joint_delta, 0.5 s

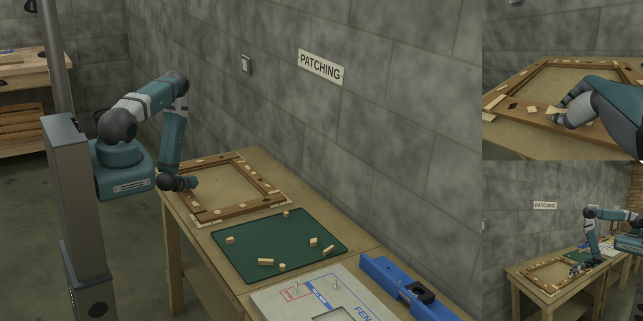R joints -38 78 125 -78 58, 374 292 40, 6 70 -72, 100 -8 0, 3, tips 16 32 124, 16 57 126, 6 44 69. Torso joints 862. Base. Camera -255 -1377 1073, 42 78 -46, 88 -47 0

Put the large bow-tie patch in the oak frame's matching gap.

R500503497500500497t499504499i500497499m500500500 B500500500
